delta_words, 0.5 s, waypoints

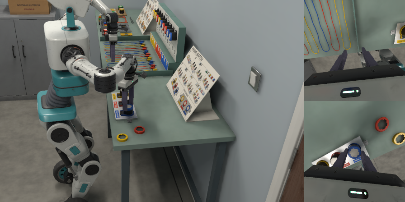R -85 876 1446, 0 100 0, -44 0 -90, 53. L -214 805 1910, 0 100 0, 20 0 -98, 60. Base. Camera 937, 2 50 86, 100 -5 0

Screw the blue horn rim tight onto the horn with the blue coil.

R left 1 cw 42 close 7 L right 0
